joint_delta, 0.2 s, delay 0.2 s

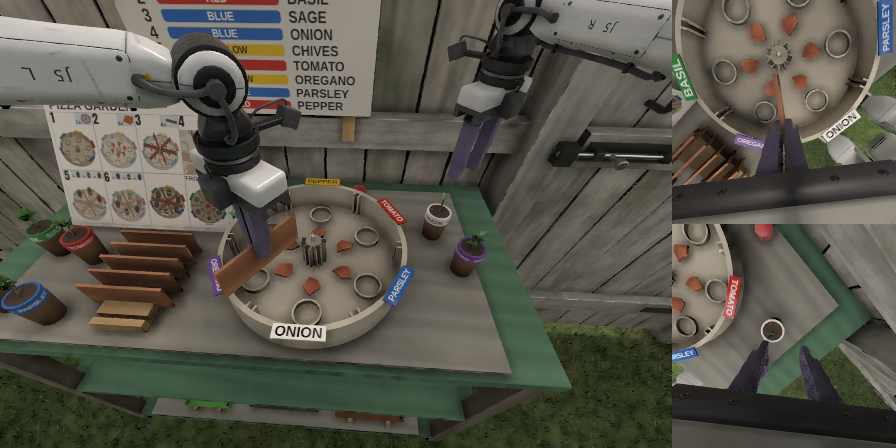R joints 108 34 -110 57 -73 90 -9, 594 -309 200, 0 0 -100, 49 -87 0, 49. L joints 114 25 -110 100 -70 78 25, 442 90 175, 0 1 -100, -68 -73 0, 5. Torso joints 373. Base. Head -5 46. Camera 150 -8 523, 69 -6 -72, -9 -100 0

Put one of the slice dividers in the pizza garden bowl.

R500501500501500499500500 L479456480480489462561495
